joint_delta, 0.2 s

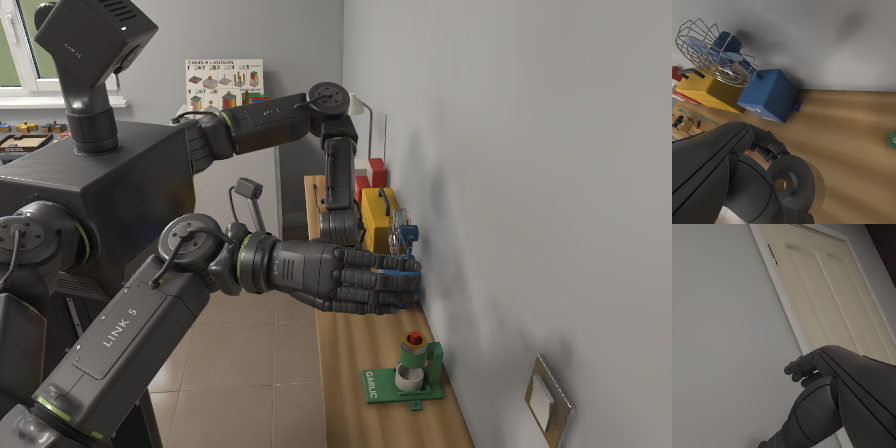R joints 65 58 -47 136 12 -75 129, 542 -182 500, 80 54 -24, 60 -71 38, 81, tips 13 -10 103, 18 89 104, 3 90 105, -11 90 102, -24 88 86. L joints 104 42 -128 119 74 -81 155, 431 212 130, -6 -23 -97, -22 -94 24, 51, tips 12 -5 105, 20 -69 105, 5 -69 105, -9 -35 47, -18 -35 43. Torso joints 872. Base. Camera 597 -603 791, -22 84 -50, 97 26 1

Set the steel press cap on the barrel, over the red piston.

R499501500502500501501500 L537366520335699480597485t501481499i499511499m500510498r500500500l500500500
